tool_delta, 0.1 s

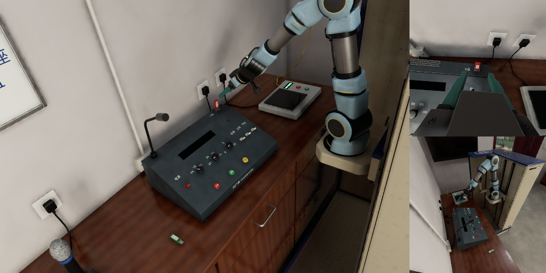R -13 682 1212, -52 70 50, 69 -1 72, 50. Camera 954, -9 60 80, 99 15 0

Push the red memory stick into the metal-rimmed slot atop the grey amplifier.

done
